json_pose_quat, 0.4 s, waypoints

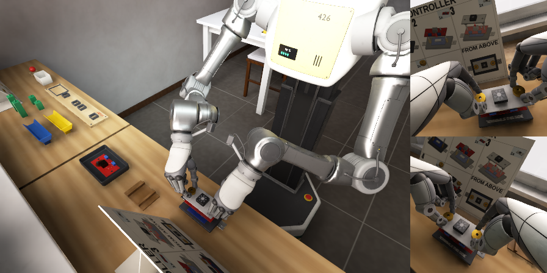R 625 -45 72, -7 33 -94, 98 21 0, 9, tips 16 32 134, 17 68 135, 7 47 78, -11 44 69. L 624 45 71, 7 -33 -94, -98 -21 0, 9, tips 16 -33 134, 17 -68 135, 7 -47 77, -11 -43 69. Base. Camera 924 274 690, -55 -49 -68, -66 75 0
{"right": {"position": [0.625, -0.045, 0.072], "rotation": [0.135, -0.619, -0.766, -0.109], "gripper": 0.009, "thumb": [0.016, 0.032, 0.134], "index": [0.017, 0.068, 0.135], "middle": [0.007, 0.047, 0.078], "ring": [-0.011, 0.044, 0.069]}, "left": {"position": [0.624, 0.045, 0.071], "rotation": [0.109, 0.766, -0.619, 0.134], "gripper": 0.009, "thumb": [0.016, -0.033, 0.134], "index": [0.017, -0.068, 0.135], "middle": [0.007, -0.047, 0.077], "ring": [-0.011, -0.043, 0.069]}, "base": [0.000, 0.000, 0.000]}

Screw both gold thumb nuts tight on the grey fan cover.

{"right": {"position": [0.624, -0.045, 0.073], "rotation": [0.131, -0.652, -0.738, -0.115], "gripper": 0.000, "thumb": [0.017, 0.042, 0.132], "index": [0.018, 0.060, 0.133], "middle": [0.007, 0.047, 0.074], "ring": [-0.010, 0.043, 0.065]}, "left": {"position": [0.624, 0.045, 0.072], "rotation": [0.116, 0.737, -0.652, 0.132], "gripper": 0.000, "thumb": [0.018, -0.055, 0.127], "index": [0.020, -0.047, 0.127], "middle": [0.007, -0.047, 0.072], "ring": [-0.011, -0.043, 0.064]}}
